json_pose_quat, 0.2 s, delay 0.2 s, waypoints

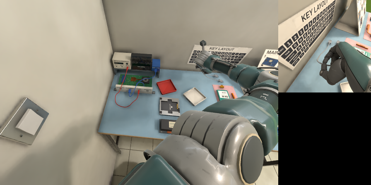R 287 -772 122, 46 -23 -86, -61 -78 -11, 0, tips 18 39 107, 19 51 109, 6 45 63, -10 43 56, -22 42 51. Base. Head -42 55. Camera 104 -56 720, 42 -38 -82, -67 -74 0
{"arm": {"position": [0.287, -0.772, 0.122], "rotation": [0.033, 0.906, -0.328, 0.264], "gripper": 0.000, "thumb": [0.018, 0.039, 0.107], "index": [0.019, 0.051, 0.109], "middle": [0.006, 0.045, 0.063], "ring": [-0.010, 0.043, 0.056], "little": [-0.022, 0.042, 0.051]}, "base": [0.000, 0.000, 0.000], "head": [-0.738, 0.960]}

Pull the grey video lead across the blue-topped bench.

{"arm": {"position": [0.296, -0.759, 0.176], "rotation": [0.011, 0.910, -0.317, 0.267], "thumb": [0.018, 0.046, 0.103], "index": [0.021, 0.044, 0.104], "middle": [0.006, 0.044, 0.063], "ring": [-0.010, 0.043, 0.055], "little": [-0.021, 0.041, 0.052]}, "head": [-0.729, 0.962]}
